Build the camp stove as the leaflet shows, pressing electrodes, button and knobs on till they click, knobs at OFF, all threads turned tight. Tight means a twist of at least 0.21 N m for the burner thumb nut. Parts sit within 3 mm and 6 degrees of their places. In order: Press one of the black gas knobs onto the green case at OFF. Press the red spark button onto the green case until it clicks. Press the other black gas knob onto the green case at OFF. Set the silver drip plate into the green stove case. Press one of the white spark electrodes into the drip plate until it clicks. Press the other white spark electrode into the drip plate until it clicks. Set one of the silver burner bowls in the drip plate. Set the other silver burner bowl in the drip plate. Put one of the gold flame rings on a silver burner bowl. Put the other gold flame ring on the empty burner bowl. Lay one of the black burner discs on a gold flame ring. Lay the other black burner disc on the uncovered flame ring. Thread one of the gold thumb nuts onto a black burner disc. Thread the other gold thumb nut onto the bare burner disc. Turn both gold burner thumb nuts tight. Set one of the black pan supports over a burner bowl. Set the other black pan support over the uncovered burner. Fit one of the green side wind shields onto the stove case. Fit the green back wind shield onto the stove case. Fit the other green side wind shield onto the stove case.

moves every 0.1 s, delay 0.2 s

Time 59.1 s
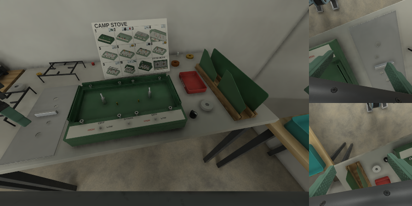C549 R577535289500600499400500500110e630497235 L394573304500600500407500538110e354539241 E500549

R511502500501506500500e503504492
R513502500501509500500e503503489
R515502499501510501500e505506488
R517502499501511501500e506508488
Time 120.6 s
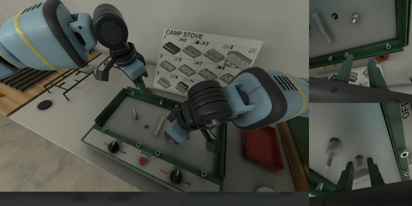C549 R512598302475595515438496422030e602548296 L485575337521597515441500581032e403532299 E500549

R500482500
R504470500e505479498
R511461500
R524461501498507500500
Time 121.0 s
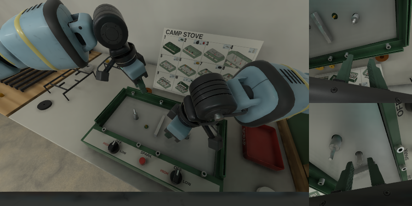C549 R512593302474596515438495422030e602546295 L485575337521597515441500581032e403532299 E500549

R538470502494519501500
R550478504491528502500
R557485504490532502500
R560489504491533501500e541497458
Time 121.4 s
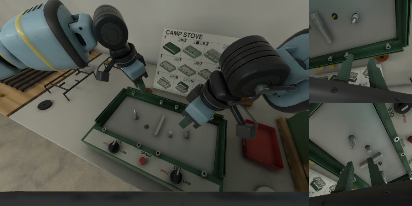C549 R525578303476596514424491435030e611537290 L485576337521597515441500581032e403532299 E500549

R561492504492532500500e537498456
R562493504492531500500e532499455
R561493504492531500500
R562493504493531500500
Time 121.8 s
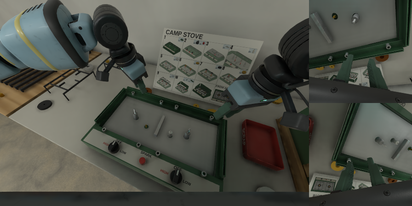C549 R551573304481598511403483480030e629536272 L485576337521597515441500581032e403532299 E500549

R562493504493531499500
R562492504494531499500
R562492504494531499500
R561493504494532498500
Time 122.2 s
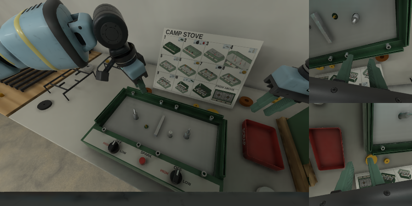C549 R578570306486599508405484528030e639537253 L485575337521597515441500581032e403532299 E500549

R561493504495532498500
R561493505496531498500
R561493505496531498500
R561493505496531497500
